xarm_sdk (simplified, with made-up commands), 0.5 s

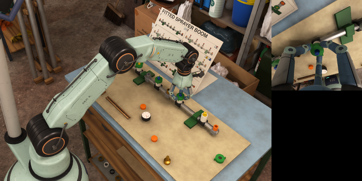R 595 -76 88, 0 0 -100, -82 -57 0, 32, tips 0 -23 146, 25 5 146, -14 18 145. Base. Camera -195 -682 1104, 46 54 -71, 76 -65 0
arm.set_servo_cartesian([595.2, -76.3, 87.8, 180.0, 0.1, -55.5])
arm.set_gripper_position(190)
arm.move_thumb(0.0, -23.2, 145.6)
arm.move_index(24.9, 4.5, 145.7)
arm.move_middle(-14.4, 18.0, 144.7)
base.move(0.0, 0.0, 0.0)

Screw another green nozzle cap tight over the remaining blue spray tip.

arm.set_servo_cartesian([594.6, -77.2, 88.9, 180.0, 0.1, -58.8])
arm.set_gripper_position(99)
arm.move_thumb(1.0, -7.8, 138.7)
arm.move_index(-4.3, 3.6, 133.4)
arm.move_middle(-5.7, -3.3, 136.3)
